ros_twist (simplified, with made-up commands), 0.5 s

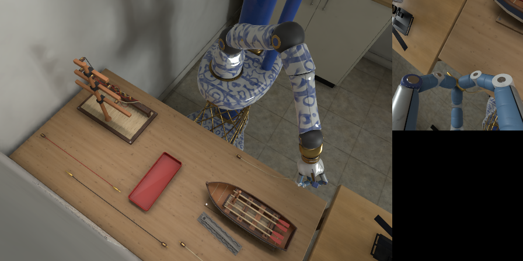R 342 549 141, 9 43 -90, 1 -90 -43, 7, tips 0 -11 132, 10 5 132, -10 5 132. Base. Camera 884 313 1152, -42 -22 -88, -55 83 6

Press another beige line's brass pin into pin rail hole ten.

twist: {linear: {x: 0.000, y: -0.120, z: 0.187}, angular: {x: -0.06, y: -0.17, z: -0.04}}
gripper: {position: 0.000}
thumb: {thumb_x: 0.000, thumb_y: 0.000, thumb_z: 0.000}
index: {index_x: 0.000, index_y: 0.000, index_z: 0.000}
middle: {middle_x: 0.002, middle_y: 0.000, middle_z: 0.000}
cmd_vel: {linear: {x: 0.000, y: 0.000}, angular: {z: 0.000}}
